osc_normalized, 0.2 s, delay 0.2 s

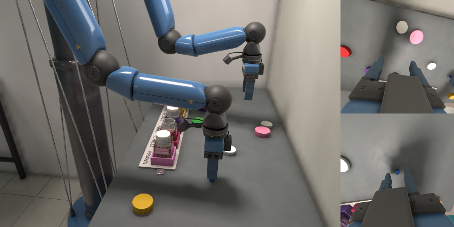R 510 -101 43, -1 0 -100, 36 -93 0, 36. L 496 274 142, 0 0 -100, 36 -93 0, 72. Base. Camera 725 -688 541, -46 76 -45, 86 50 -2

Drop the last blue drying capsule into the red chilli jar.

[-0.002, -0.005, -0.019, 0.000, 0.000, 0.000, 0.24, 0.000, 0.000, 0.000, 0.000, 0.000, 0.000, -0.53, 0.000, 0.000, 0.000]
